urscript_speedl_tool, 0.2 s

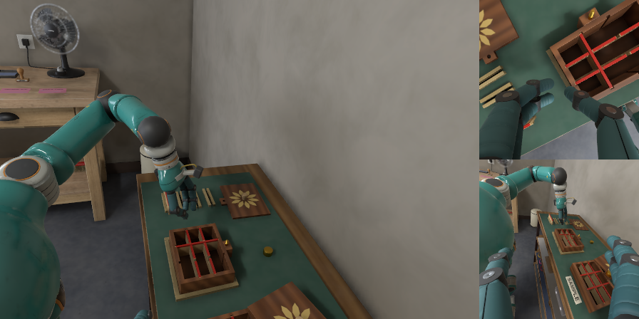R -139 359 191, 5 29 96, 96 -28 4, 126, tips 0 -75 146, 12 74 147, -12 74 147. L -83 528 629, 33 94 2, -23 10 -97, 13, tips 0 16 146, 12 -15 147, -12 -14 146. Base. Camera 1481, 5 50 87, 99 -11 0

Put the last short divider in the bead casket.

speedl(in_tool([0.000, 0.000, 0.000, 0.00, 0.00, 0.00]), a=5) # right
rq_move(0) # right
set_thumb([0.000, 0.000, 0.000]) # right
set_index([0.000, 0.000, 0.000]) # right
set_middle([0.000, 0.000, 0.000]) # right
speedl(in_tool([-0.113, -0.108, -0.026, -0.35, 0.12, 1.06]), a=5) # left
rq_move(228) # left
set_thumb([0.000, 0.000, 0.000]) # left
set_index([0.000, 0.000, 0.000]) # left
set_middle([0.000, 0.000, 0.000]) # left
set_base([0.000, 0.000, 0.00])
